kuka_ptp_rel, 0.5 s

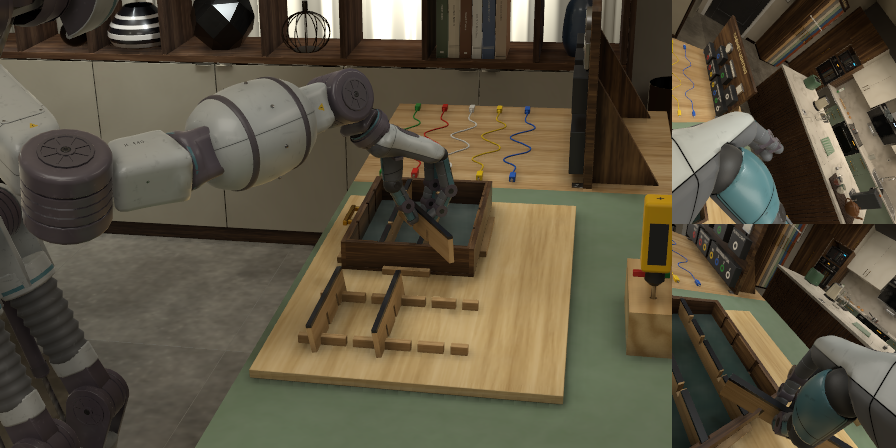R joints 84 34 -75 99 51 -56 30, 765 22 139, 9 5 -99, 80 60 10, 3, tips 22 46 153, 30 69 155, 6 70 154. L joints 2 144 39 127 -113 56 20, 677 141 657, 84 -49 -21, -38 -83 40, 119, tips 21 14 152, 30 -130 154, 6 -130 154. Torso joints 523. Camera 1195 -1586 807, -31 87 -38, 95 32 -3

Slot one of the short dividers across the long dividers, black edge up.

R: PTP_REL {A1 2.82, A2 -8.27, A3 -2.12, A4 -6.79, A5 15.89, A6 2.22, A7 -22.36}
R: GRIP(0.1)
L: PTP_REL {A1 -0.03, A2 0.01, A3 0.00, A4 0.05, A5 -0.03, A6 0.02, A7 0.06}
